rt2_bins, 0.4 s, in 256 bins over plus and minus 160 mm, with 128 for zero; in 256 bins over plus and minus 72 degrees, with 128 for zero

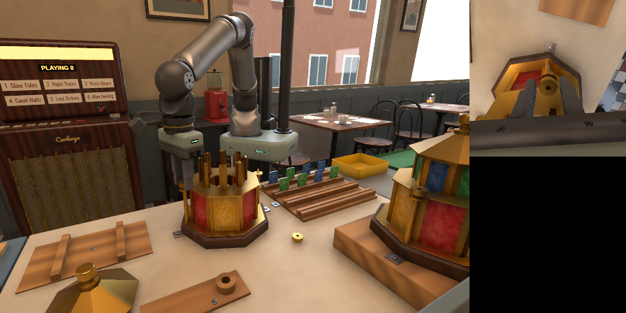R 656 136 130, 0 0 -100, -32 -95 0, 31. Base. Camera 1059 485 362, -84 -45 -32, -46 89 -2

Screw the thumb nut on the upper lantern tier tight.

0 128 128 128 128 128 119 255 128 128 128
